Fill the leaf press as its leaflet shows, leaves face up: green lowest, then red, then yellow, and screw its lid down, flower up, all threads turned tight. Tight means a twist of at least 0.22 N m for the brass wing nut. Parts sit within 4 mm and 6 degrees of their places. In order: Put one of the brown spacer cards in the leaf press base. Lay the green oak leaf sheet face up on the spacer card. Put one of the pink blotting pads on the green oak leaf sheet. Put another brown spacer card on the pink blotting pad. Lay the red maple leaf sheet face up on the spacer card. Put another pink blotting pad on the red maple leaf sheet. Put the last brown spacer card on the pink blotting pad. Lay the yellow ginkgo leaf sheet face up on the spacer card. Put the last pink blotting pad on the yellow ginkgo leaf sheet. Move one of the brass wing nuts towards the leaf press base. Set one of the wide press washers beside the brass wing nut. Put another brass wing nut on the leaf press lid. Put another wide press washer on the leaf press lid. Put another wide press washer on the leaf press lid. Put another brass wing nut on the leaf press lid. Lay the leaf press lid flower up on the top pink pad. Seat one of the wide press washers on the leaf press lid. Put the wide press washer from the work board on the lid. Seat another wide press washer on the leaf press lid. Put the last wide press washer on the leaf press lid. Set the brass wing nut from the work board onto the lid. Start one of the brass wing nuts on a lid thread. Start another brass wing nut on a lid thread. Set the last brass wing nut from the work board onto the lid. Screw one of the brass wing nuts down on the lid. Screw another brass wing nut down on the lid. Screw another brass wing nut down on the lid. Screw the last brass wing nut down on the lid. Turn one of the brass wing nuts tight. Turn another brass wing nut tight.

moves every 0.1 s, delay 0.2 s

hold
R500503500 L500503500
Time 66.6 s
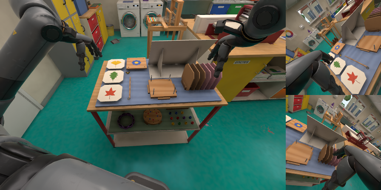C548 R569561340500600499531501595096t517487622i529606624m506607625r482607621e617548256 L440566360500600499470499405096t517513622i529394623m506393625r482393621e383571282 E517548

R500509500e500509500 L500509500e500509500
R500516500e500517500 L500516500e500517501
R500518500e500519501 L500517500e500519501
R500513500e500514500 L500512500e500513501
hold
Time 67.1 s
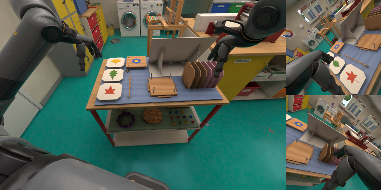C548 R569561340500600499531501595096t517487622i529606624m506607625r482607621e617547256 L440566360500600499470499405096t517513622i529394623m506393625r482393621e383570282 E517548

L500501499
hold
R500501500
hold
hold
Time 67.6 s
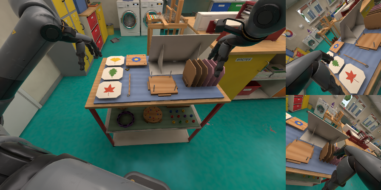C548 R569561340500600499531501595096t517487622i529606624m506607625r482607621e617547256 L440566360500600499470499405096t517513622i529394623m506393625r482393621e383570282 E517548

B501500504
B502500511
B503500520
B504500527
R498500501 B505500534
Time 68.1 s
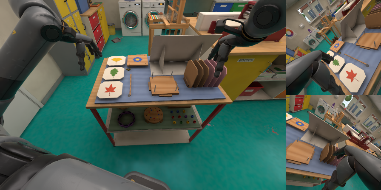C548 R569561340500600499531501595096t517487622i529606623m506607625r482607621e617547255 L440566360500600499470499405096t517513622i529394623m506393625r482393621e383570283 E517548

L499500500 B506500540
B508500546
L499500500 B509500552
L499500500 B510501558
B510501563
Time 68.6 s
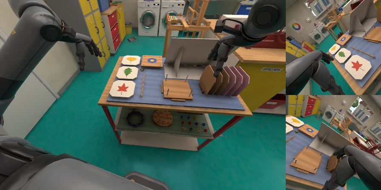C548 R569561340500600499531501595096t517487622i529606624m506607625r482607621e618548254 L440566360500600499470499405096t517513622i529394623m506393625r482393621e384571284 E517548

B511501568
R499499500 B512501571
B513501576
B513501578
R499500500 L499500500 B513501580
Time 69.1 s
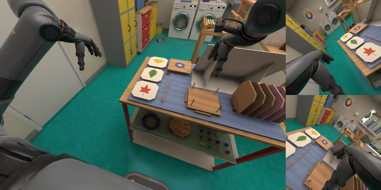C548 R569561340500600499531501595096t517487622i529606624m506607625r482607621e618547253 L439566360500600499470499405096t517513622i529394623m506393625r482393621e385571285 E517548

L499500499 B513501582
B514501584
B514501585
B514501584
B513501583
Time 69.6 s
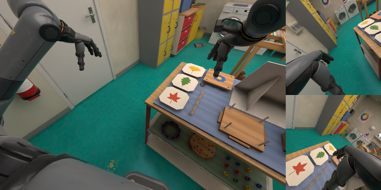C548 R569561340500600499531501595096t517487622i529606623m506607625r482607621e618547252 L439566359500600499470499405096t517513622i529394623m506393625r482393621e385571285 E517548

B513501583
B513501581
B513501577
B513501574
B512501570
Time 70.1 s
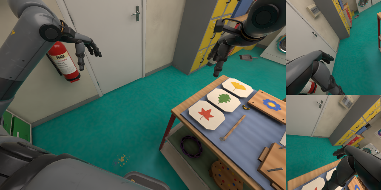C548 R569561340500600499531501595096t517487622i529606623m506607625r482607621e618547253 L439566359500600499470499405096t517513622i529394623m506393625r482393621e385571285 E517548

B511501566
B510501560
B509501555
R501500499 B508501549
L501500500 B507501542
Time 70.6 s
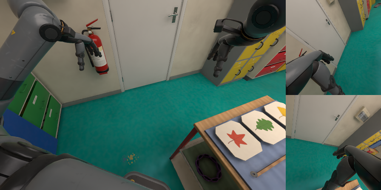C549 R569561340500600499531501595096t517487622i529606623m506607625r482607621e618547254 L439566359500600499470499405096t517513622i529394623m506393625r482393621e384571284 E517548

B506501536
L501499500 B505501529
R501500499 B504501522
B502501515
L501500500 B501501508
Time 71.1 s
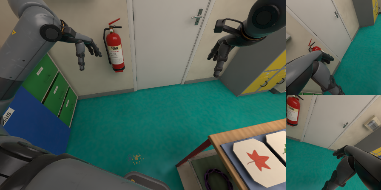C549 R569561340500600499531501595096t517487622i529606623m506607625r482607621e617547255 L440566360500600499470499405096t517513622i529394623m506393625r482393621e384571283 E517548

B500501501
R501500499 B500501494
B501501486
B502501478
L502500500 B502501471
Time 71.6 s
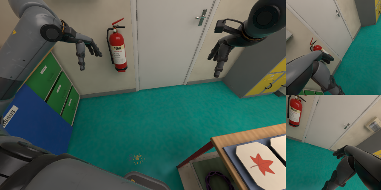C548 R569561340500600499531501595096t517487622i529606623m506607625r482607621e617547257 L440566360500600499470499405096t517513622i529394623m506393625r482393621e383571282 E517548

R502500500 B503501464
L501499500 B503501458
B504501452
L501500500 B504501446
B505501441
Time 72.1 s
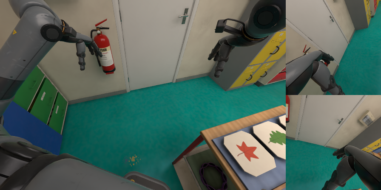C549 R570561340500600499531501595096t517487622i529606624m506607625r482607621e617547258 L440566360500600499470499405096t517513622i529394623m506393625r482393621e382570280 E517548

R501500499 B505500435
B506500431
B506500426
L501500500 B506500422
B507500418
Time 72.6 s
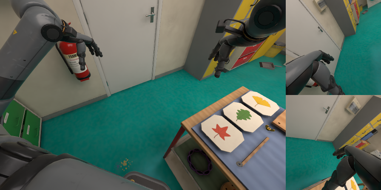C548 R570561339500600499531501595096t517487622i529606623m506607625r482607621e616547259 L440566360500600499470499405096t517513622i529394623m506393625r482393621e381570279 E517548

B507500417
B507500414
B507500412
B508500412
B508500411
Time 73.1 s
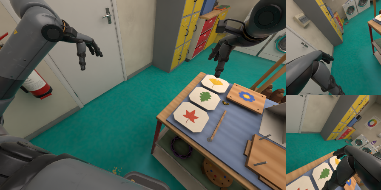C549 R570561339500600499531501595096t517487622i529606623m506607625r482607621e616547259 L440566360500600499470499405096t517513622i529394623m506393625r482393621e381570279 E517548

B507500412
B507500414
L500499499 B507500416
B507501418
B507501420
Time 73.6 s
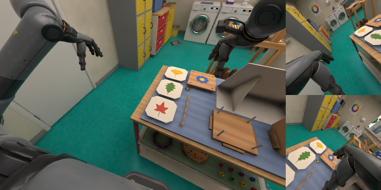C549 R570561339500600499531501595096t517487622i529606623m506607625r482607621e616547259 L440566360500600499470499405096t517513622i529394623m506393625r482393621e381570279 E517548

B507501425
B506501428
B506501433
B506501438
L499500499 B505501444
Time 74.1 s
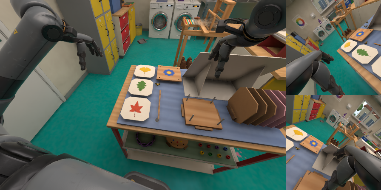C549 R570561339500600499531501595096t517487622i529606623m506607625r482607621e616547259 L440566360500600499470499405096t517513622i529394623m506393625r482393621e381570279 E517548

B504501449
B504501457
L499499499 B504501464
R499500500 B503501470
R499500501 B502501477
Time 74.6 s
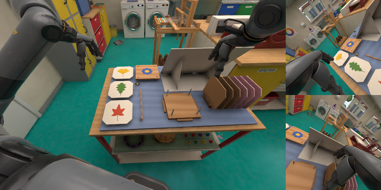C548 R570561340500600499531501595096t517487622i529606623m506607625r482607621e617547257 L440566360500600499470499405096t517513622i529394623m506393625r482393621e382570281 E517548

B502501485
R498499500 L498500499 B501501493
hold
R499500500 L499500500
hold
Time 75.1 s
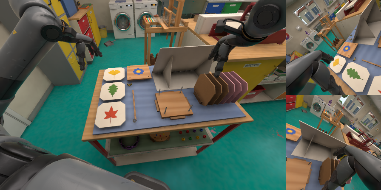C549 R569561340500600499531501595096t517487622i529606623m506607625r482607621e617547256 L440566360500600499470499405096t517513622i529394623m506393625r482393621e383570282 E517548

hold
hold
L504497514501500496500t500495501i499505501m500506500r501506500 B500500500
L508494529502500491500t500489502i499511501m500511500r501511500
L513493539502501489500t500489501i499511501m500512500r501512500
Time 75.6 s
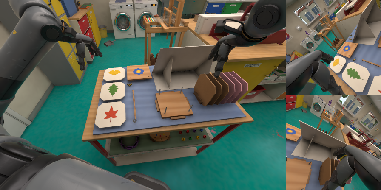C548 R569561340500600499531501595096t517487622i529606623m506607625r482607621e617547256 L440566361500600499470499405096t517513622i529394624m506393625r482393621e383570282 E517548

L519492545502502489500t500488500i499512500m500512500r501512500
L524491545502502490500t500489500i499512500m500512500r501512500
L528490543503502490500t500488500i499511500m500512500r501512500
L532489541503502492500t500486500i499511500m500512500r501512500
L535488538504503494500t500488500i499512500m500512500r501512500
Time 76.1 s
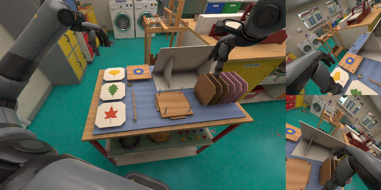C549 R569561340500600499531501595096t517487622i529606623m506607625r482607621e617547256 L450561383519598501468508406065t517495624i527414625m506413625r484413621e389566294 E517548

L537486535504503495500t500490500i499512500m500512500r501512500
L539484532504503497500t500491500i499512500m500512500r501512500
L541482529505503499500t500491500i499506500m500505500r500505500
L542480527506503500500t500497500i500504500m500505500r500504500
L543477524506503501500t500497500
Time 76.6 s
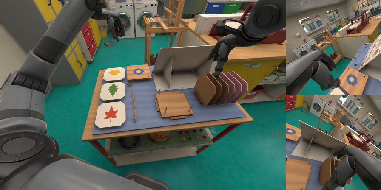C549 R569561340500600499531501595096t517487622i529606623m506607625r482607621e617547256 L470554402528596505464515408029t517478624i525432625m506431625r486432621e405563312 E517548

L543475521507502502500t500498499i500503499m500501499
L542471518508502503500t500491498i500506498m500503499
L541468516509502504500t500499500i500501500m500501500
L539464513510501505500t500496499i500502500m500502500
L536463511510500506500t501492498i500504499m500503499
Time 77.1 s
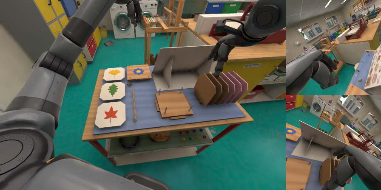C549 R569561340500600499531501595096t517487622i529606623m506607625r482607621e617547256 L492541414525596514458524412017t517470623i525438624m506435624r486434621e426554324 E517548

L529466507509500506500t500502500i500498500m500499500
L521472504508500505500t500504502
L512483503t499506502
L505492502503499501500
hold
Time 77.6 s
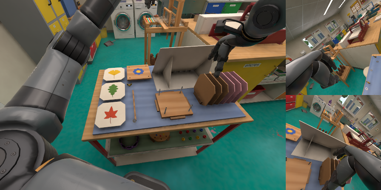C548 R569561340500600499531501595096t517487622i529606623m506607625r482607621e617547256 L507524420516595528455532417019t517471623i525436624m506435624r486434621e444540327 E517548

hold
hold
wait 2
R496505500500504507500t500502501i500498501m500497500r500497500 L500516498497505499500
R492511500499508514500t500508502i499492501m500492500r501492500 L500533495495510499500
R490513501498510516500t500511501i499489501m500488500r501488500 L498546494493513498500
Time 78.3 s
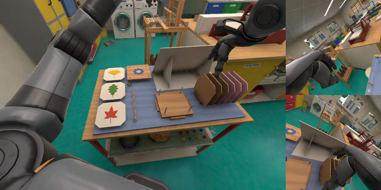C548 R569561340500600499531501595096t517487622i529606623m506607625r482607621e617547256 L507523420515594530455533417020t517472624i525435624m506435624r486434621e446539327 E517548

R490512501499510516500t500510501i499489500m500488500r501489500 L496551492492515497500
R491512501499510516500t500512500i499489500m500488500r501488500 L491553488493516496500
R492511500498510516500t500512500i499488500m500488500r501488500 L486551485494515494500
R492510499498510516500t500511500i499488500m500488500r501488500 L480549483495514493500
R492510499497510516500t500511500i499489500m500488500r501488500 L475547483496513493500e467534484
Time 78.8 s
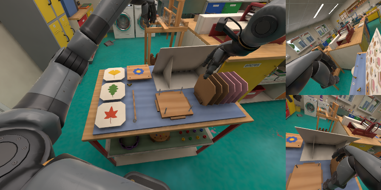C549 R564567340472596500545513588074t517501624i528591625m506592625r483592621e618554255 L506547415524596514438527427020t517472624i525435624m506435624r486434621e437554327 E517548

R493509500497511516500t500510500i499488500m500488500r501488500 L470545482498511492500e465533481
R494508500497511515500t500510500i499488500m500488500r501488500 L467542481499509492500e465533476
R495508499496511515500t500509500i499488500m500488500r501488500 L464539479501507492500
R495507499496511515500t500510500i499494500m500495500r500495500 L461537479502506493500
R496507499496511515500t500510500i500495500m500495500r500495500 L459535479503505494500
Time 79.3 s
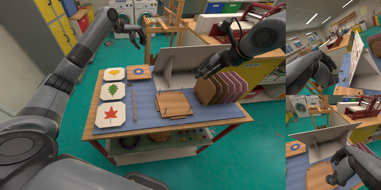C549 R559572340446584504555532577037t517518624i526572625m506572625r485572621e618561253 L493572405539592503427533440020t517472624i525435624m506435624r486434621e419573318 E517548

R496507500496511514500t500508498i499494498m500496499 L458532479504503494500
R497507500495511514500t500501500i500498500m500498500 L457531477504501495500
R498506499494511514500t500503500i500498500m500499500 L457529476505501496500
R499506499494511514500t501513496i499494498m500497498 L456528476506500498500
R499506499495511514500t500501500i500501500m500499500 L456526475506499499500
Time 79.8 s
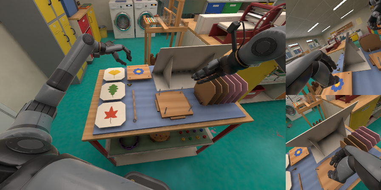C549 R556575340426566512558554561016t517530623i525561624m506563624r486564621e618568250 L472590393550586507428546448020t517472624i525435624m506435624r486434621e403587299 E517548

R499506500494512514500 L456524473506499499500
R500505500494511514500e498514494 L457522472507499500500
R501505499494511514500e497515494 L456521471507498502500
R501506499493512514500 L457520470507497503500
R502505499493512513500 L462516473506498503500
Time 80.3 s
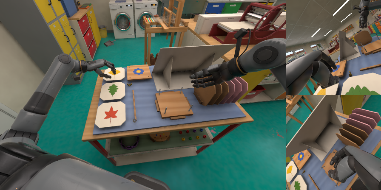C548 R555577341415547523552574542014t517531623i525563624m506563624r486563621e618574247 L448603379552583519430554453020t517472624i525435624m506435624r486434621e393596276 E517548

R502506499493511513500 L469512477505499503500
R502506500493511513500 L483507487
R503506500493511513500 L494503496
R504506500492511513500
R504506499492511513500
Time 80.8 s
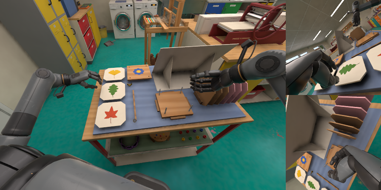C548 R556580341412528537538590521015t517531623i525563624m506563625r486563621e617581243 L431610367547583529429556457020t517472624i525435624m506435624r486434621e391600259 E517548

R505505499492511513500
R505506498492511513500
R505506498492511513500
R505505499492511513500
R506506499491510513500
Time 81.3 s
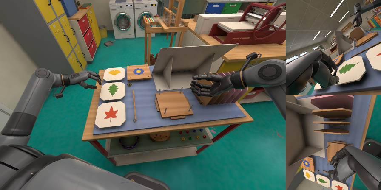C548 R558582341416514553516599501015t517531623i525563624m506563625r486563621e616586238 L430611367547583529429555457020t517472624i525435624m506435624r486434621e391600259 E517548

R507507498491510513500
R508507498491511512500
R507506497491511512500
R507507497491510513500
R507507497491510513500
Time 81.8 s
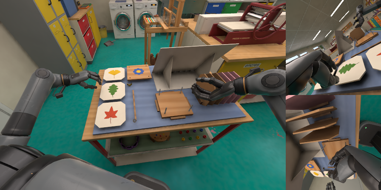C548 R562585340427504568491598484015t517531623i525563624m506563625r486563621e615590233 L430611367547583529429555457020t517472624i525435624m506435624r486434621e391600259 E517548

R508507497491510512500
R508507497491510512500
R508508497490510513500
R508507496491510513500
R509508496491510513500e494509489
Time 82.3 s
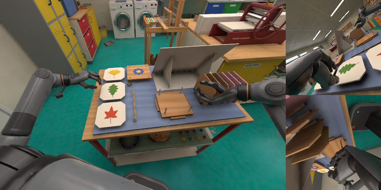C548 R566589339441502581464589472015t517531623i525563624m506563625r486563621e613594227 L430611367547583529429555457020t517472624i525435624m506435624r486434621e391600259 E517548

R509508495490510513500e494509490
R509508495490510513500
R509508495490509513500
R509508495490509513500
R510508495491510512500
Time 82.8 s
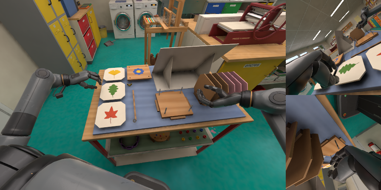C548 R572594337457505590437570466015t517531623i525563624m506563625r486563621e611598221 L430611367547583529429555457020t517472624i525435624m506435624r486434621e391600259 E517548

R510509494491510513500
R510509493490509513500
R510508494490509513500
R510508494490509513500
R509509493490509513500
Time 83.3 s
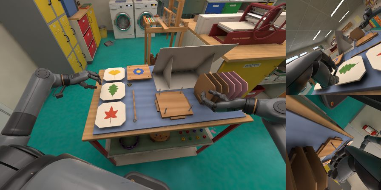C548 R577598334471513595417546469015t517531623i525563624m506563625r486563621e609601215 L430611367547583529429555457020t517472624i525435624m506435624r486434621e391600259 E517548

R510509492491509513500
R511509492491509513500
R511509492490509514500
R509508492490509513500
R508508493492508511500
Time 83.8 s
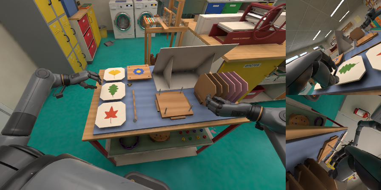C548 R583603330483525595404519478015t517531623i525563624m506563625r486563621e607602208 L430611367547583529429555457020t517472624i525435624m506435624r486434621e391600259 E517548

R505504496495505508500
R503502498
hold
R500501500500500500500
hold
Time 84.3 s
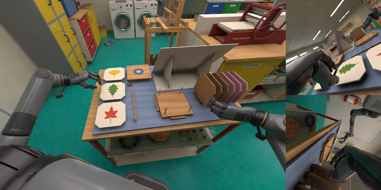C548 R587607327489534593401500488015t517531623i525563624m506563625r486563621e605603204 L430611367547583529429555457020t517472624i525435624m506435624r486434621e391600259 E517548

hold
R498502510 L501511500
R496505520 L503522500
R496506524499500499500 L505525501
R496505523 L506522501
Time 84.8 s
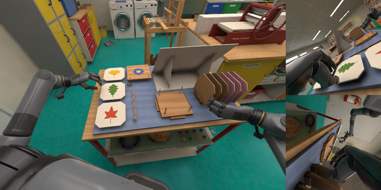C548 R586608330489534593401500488015t517531623i525563625m506563625r486563621e605603206 L431614367547583529429555457020t517472624i525435624m506435624r486434621e391601259 E517548

R497503514 L508515500e503503499
L509507501501500499500e502503499
L506503500504500493500e508509496
L502501499508500488500
L499501498509500486500
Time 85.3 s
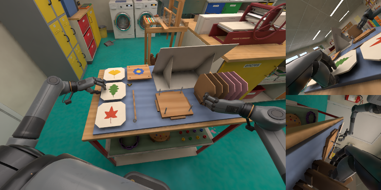C548 R585610338489535593401500488015t517531623i525563624m506563625r486563621e606604214 L435622368549582530430557457020t517472624i525435624m506435624r486434621e394604258 E517548

Rt500499500 L499501498509500485500
L500501498509500485500
Rt499498500 L500501499509500485500
L500501499509500485500
Rt499498501 L501501499508500486500
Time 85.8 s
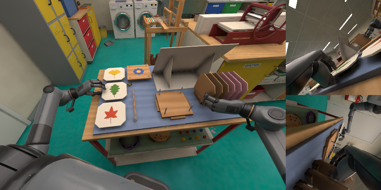C548 R585610338489535593401500488015t517531623i525563624m506563625r486563621e606604214 L435622367568560542449580469020t517472624i525435624m506435624r486434621e404613256 E517548

L504500499505500492500
L508499500
Rt500499500 L509499501
L508499501
L505499501
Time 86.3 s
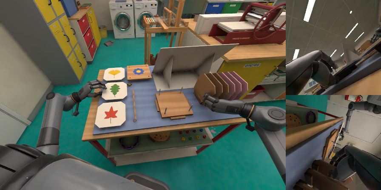C548 R585610338489535593401500488016t516530624i525563624m506563625r486563621e606604214 L438621367576544547463590477020t517472624i525435624m506435624r486434621e412618257 E517548

L502500500
hold
hold
Rt500503500i500498500m500497500r500496500
Rt500505500i500496500m500495500r501494500
Rt500505500i500495500m500495500
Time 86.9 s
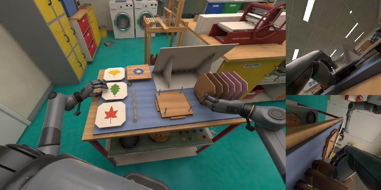C548 R585610338489535593401500488016t516530624i525563625m506563625r486563621e606604214 L440621367576544547462590477020t517472624i525435624m506435624r486434621e412618257 E517548

Rt500505500i500495500m500495500r501494500
Rt500505500i500495500m500495500r501494500
Rt500505500i500495500m500495500r500495500
Rt500501500i500495500m500495500
Rt501508497i500497498m500498498r500497499
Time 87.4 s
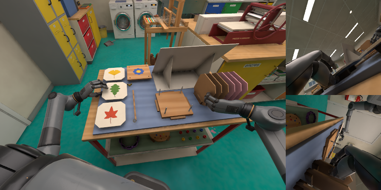C548 R585610338489535593401500488002t516537624i524556625m506555625r487554622e606604214 L440621367576544547462590477020t517472624i525435624m506435624r486434621e412618257 E517548

Rt503523490i499490495m500495496r500495498
Rt505536482i499483491m500491494r500494497
R500498499t506537480i498481491m500490495r501493497
R500488499
R499477498500500501500m500490495
